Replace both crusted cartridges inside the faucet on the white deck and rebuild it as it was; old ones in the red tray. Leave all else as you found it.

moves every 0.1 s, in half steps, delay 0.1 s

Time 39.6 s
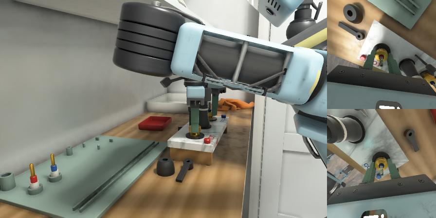C512 R542554458500600501423499563034e585499521 L523555410500600499491501600034e495495338

R499500497498458499508 L503500502503458499508
R501500498498520499500 L502500501500520500500
R500500500498570499500e504484498 L498500499500568500500
R499500502500596500500 L500500500500594500500
R500500500502604501500 L500500500498604499500e496514499
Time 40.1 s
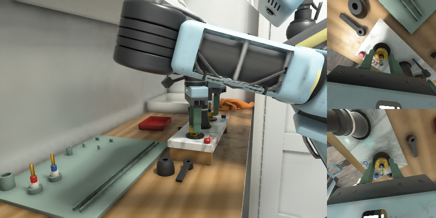C512 R541554457500600500439500579042e585497520 L523555410500600500513500599042e495496338

R503500499502606501500 L500500500498606499500
R502500501500608500500e506484499 L500500500500606500500
R500500500500608500500 L500500500500608500500
R500500500502606501500e503480495 L500500500497606501500e497512505
R500500500502606501500 L500500500497606501500
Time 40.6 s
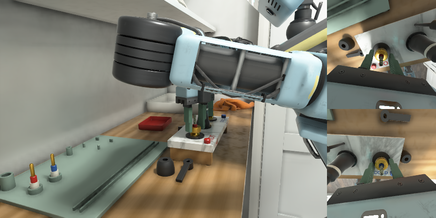C512 R542554457500600500532499595042e586493520 L523555410500600500590500544042e494500339

R500500500500608500500e505480496 L500500500498608499500
R500500500500596500484 L500502500500598500484
R498500499500540500500 L499500502500540500500
R500500500500480500500 L502500501500480500500e502492504
R500500500499432502500 L502500501500432500500
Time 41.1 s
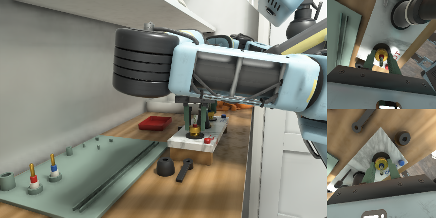C512 R541554457500600500571500571034e586491519 L523554410500600500600500500034e494503339

R500500500500404500500e498514503 L502500501503404499500e503482499
R500500500498394499500 L502500501502394501500
R500500500498394499490 L502500501503394499500
R500500500498392499500e498516503 L502500501503392499500e504482498
R501500498497392501500 L503500499502392501500
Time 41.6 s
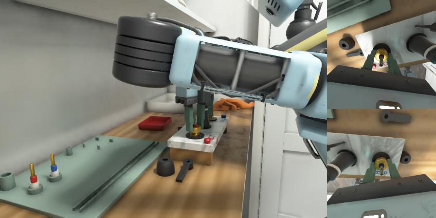C512 R541554457500600501491499600034e585495520 L523554410499600500564501577034e495498339

R501500498498394499500 L502500501503394499500
R501500498498394499500e496516502 L502500501501394498500e504482498
R499500497498392499500 L502500501503392499500
R499500497498404499510 L502500501503404499510
R501500498498458499508 L502500501503458499508
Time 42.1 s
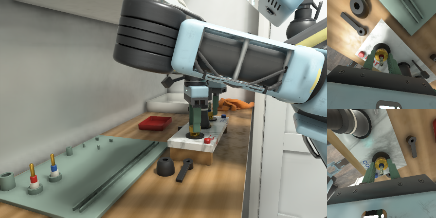C512 R541554457500600501413499550041e584500521 L523554410500600499474501597037e496494339

R500500500498522499500e503494499 L502500501501520498500e499500497
R500500500498570499500 L500500500500568500500
R500500500500594500500 L500500500500594500500
R500500500500606500500e504482498 L500500500500606500500e497514498
R500500500502606501500 L500500500498608499500
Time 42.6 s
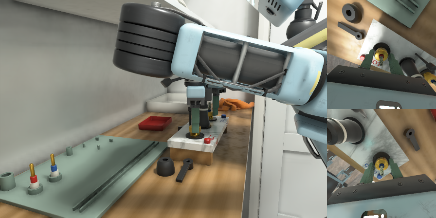C512 R541554457500600500465500594042e585497520 L523554410500600500541500591042e495497338

R500500500502606501500 L500500500497606501500
R500500500500608500500e505480496 L500502500499608502500
R500500500500608500500 L500500500500608500500
R500500500502606501500 L500500500498606499500e497512501
R500500500502606501500 L498500499498606499500
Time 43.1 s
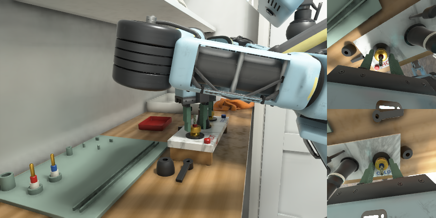C512 R541554457500600501559499581042e586492519 L523555410500600500599500516042e494501339

R502500501500600500500e507480497 L500500500500600500500
R500500500500562500500 L500500500500562500500
R500500500500524500500 L500500500499524502500
hold
hold
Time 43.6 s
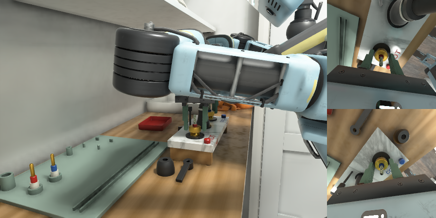C512 R541554457500600500585500553042e587489519 L523554410500600500597500477042e494503339

R500500500500478500484 L500500500500478500484
R500500500500452500500 L500500500500452500500
R500500500500424500500 L500500500501424498500e502488497
R500500500500404500500 L503500499503404499500
R500500500498396499500 L503500499502396501500e504480498
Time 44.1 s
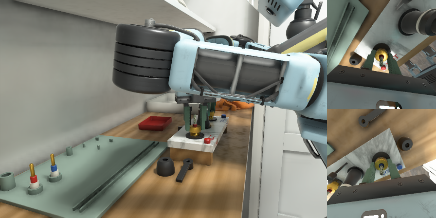C512 R541554457500600500548500588034e586492519 L523554410500600500596500528034e494501339

R500500500498394499500e498516503 L503500499500394500500
R500500500498392499500 L503500499501392498490
R498500499497394501500 L503500499501394498500e504484498
R498500499497394501500 L503500499501394498500
R499500497498394499500e498512503 L503500499503394499500
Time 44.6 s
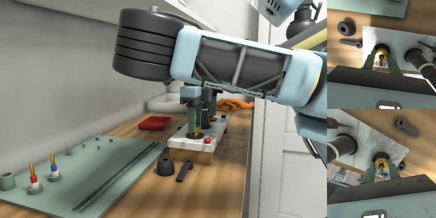C512 R542554457500600501445500583034e585497521 L523554410500600499519501598034e495497338

R499500497498394499500 L502500501503394499500e506482499
R499500497498404499510 L502500501503406499510
R499500497498458499508 L502500501501460498508
R500500500498520499500 L502500501501520498500
R500500500500570500500 L500500500500568500500e497510501
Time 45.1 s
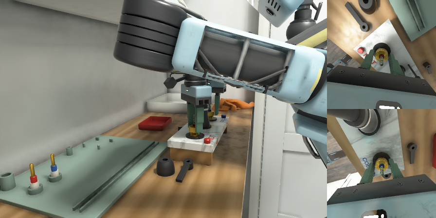C512 R541554457500600500416500554042e584499521 L523554410500600500479500598042e496495338

R502500501500596500500 L500500500500594500500
R502500501502604501500e506480499 L500500500500606500500e497514501
R500500500502608501500 L500500500500608500500
R500500500500606500500 L500500500499606502500
R500500500500606500500e505480496 L500500500497606501500e495514504
